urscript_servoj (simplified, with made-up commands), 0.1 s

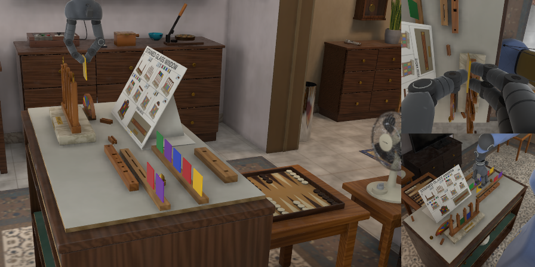R joints 133 42 -118 128 -73 27 -8, 587 -208 309, -3 -1 -100, -100 0 3, 0, tips 0 -10 176, 15 11 178, -15 10 178. Torso joints 687. Base. Camera 349 -1748 610, 36 87 -34, 93 -37 4
servoj([2.3133, 0.7276, -2.0678, 2.2316, -1.2776, 0.4639, -0.1439])
rq_move(255)
set_thumb([0.000, -0.010, 0.176])
set_index([0.015, 0.011, 0.178])
set_middle([-0.015, 0.010, 0.178])
set_torso([0.687])
set_base([0.000, 0.000, 0.0000])

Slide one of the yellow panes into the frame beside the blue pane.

servoj([2.3249, 0.6641, -2.0106, 2.2389, -1.2565, 0.5200, -0.0437])
rq_move(254)
set_thumb([0.000, -0.003, 0.173])
set_index([0.015, 0.007, 0.176])
set_middle([-0.015, 0.005, 0.175])
set_base([0.000, 0.000, 0.0002])
